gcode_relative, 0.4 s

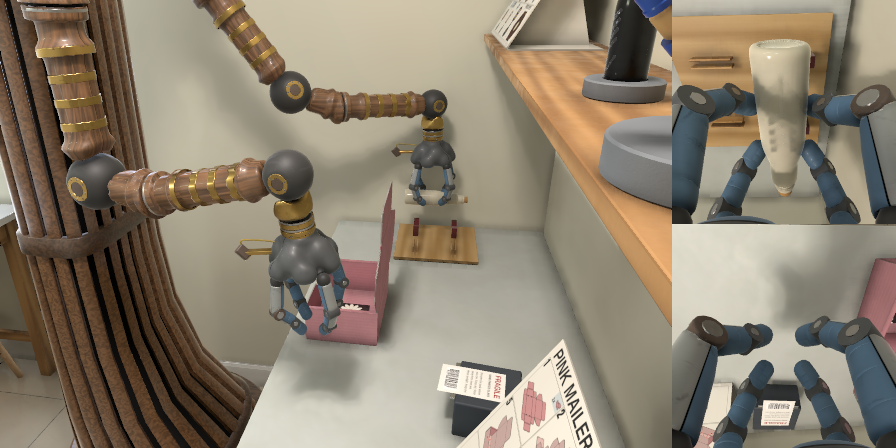R 529 -313 936, 11 7 -99, 69 71 12, 40, tips 0 -30 179, 29 0 179, 0 30 179, -30 0 179. L 723 448 896, 5 0 -100, -70 72 -4, 58, tips 0 39 179, 43 -2 178, 2 -38 178, -37 1 178. Base. Camera 735 -1123 1490, -18 90 -40, 98 19 -2

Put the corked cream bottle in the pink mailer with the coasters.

T1 G91 G1 X0.0 Y0.0 Z0.0 A0.0 B0.0 C0.0 S33.2
T1 M100 (thumb) 0.0 4.8 -1.2
T1 M100 (index) -4.4 0.0 -1.2
T1 M100 (middle) 0.0 -4.4 -1.2
T1 M100 (ring) 6.0 0.0 -1.2
T2 G91 G1 X-21.7 Y-21.1 Z0.5 A-0.3 B0.5 C6.5 S42.5
T2 M100 (index) 0.0 1.2 0.0
T2 M100 (middle) -1.0 0.2 -0.1
T2 M100 (ring) 0.0 -1.2 0.0
